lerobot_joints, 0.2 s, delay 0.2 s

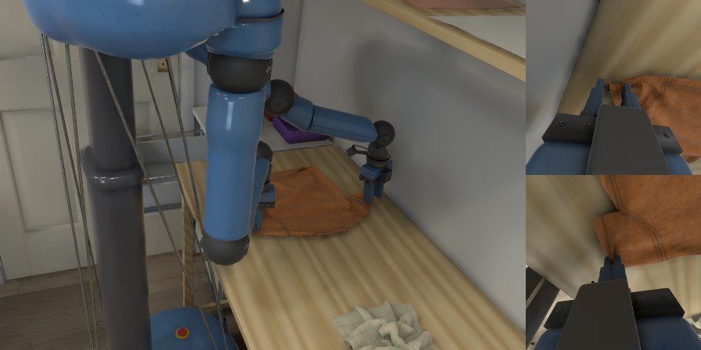R joints -53 -14 117 -3 -102 -14, 251 -11 803, 5 -2 -100, 91 -41 5, 4. L joints -24 46 33 -4 -74 -50, 647 -15 811, 11 3 -99, -96 -27 -11, 34. Torso joints 689. Base. Camera -290 -1008 1665, 41 75 -52, 89 -44 7
{"right_j1.pos": -52.6, "right_j2.pos": -14.4, "right_j3.pos": 117.1, "right_j4.pos": -3.0, "right_j5.pos": -101.9, "right_j6.pos": -13.7, "right_grip.pos": 5, "left_j1.pos": -23.5, "left_j2.pos": 46.0, "left_j3.pos": 33.5, "left_j4.pos": -4.0, "left_j5.pos": -74.5, "left_j6.pos": -50.0, "left_grip.pos": 36, "t1.pos": 688.9, "forward.pos": 0.0, "left.pos": 0.0, "turn_left.pos": 0.0}

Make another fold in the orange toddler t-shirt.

{"right_j1.pos": -52.7, "right_j2.pos": -14.4, "right_j3.pos": 117.1, "right_j4.pos": -3.0, "right_j5.pos": -101.9, "right_j6.pos": -13.6, "right_grip.pos": 0, "left_j1.pos": -23.6, "left_j2.pos": 46.0, "left_j3.pos": 34.0, "left_j4.pos": -4.6, "left_j5.pos": -74.7, "left_j6.pos": -49.8, "left_grip.pos": 39, "t1.pos": 689.0, "forward.pos": -0.1, "left.pos": 0.1, "turn_left.pos": 0.0}
